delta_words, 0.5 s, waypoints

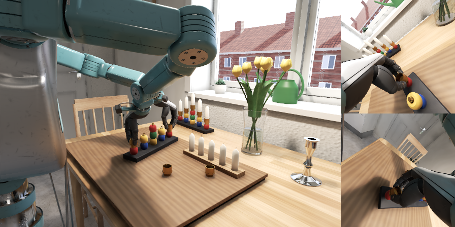R -137 277 764, 0 100 0, -42 0 91, 20, tips 15 31 123, 24 65 125, 6 68 125. L -8 277 959, 0 100 1, -63 1 -78, 20, tips 16 -29 124, 25 -64 125, 7 -65 125. Base. Camera 374, 0 23 97, 100 0 0

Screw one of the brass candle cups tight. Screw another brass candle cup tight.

R right 2 up 1 away 2 cw 43 close 15t503524491i498486496m500485494 L down 1 near 1 tipnear 1 cw 43 close 15t500477491i497512496m498514494 B500500500
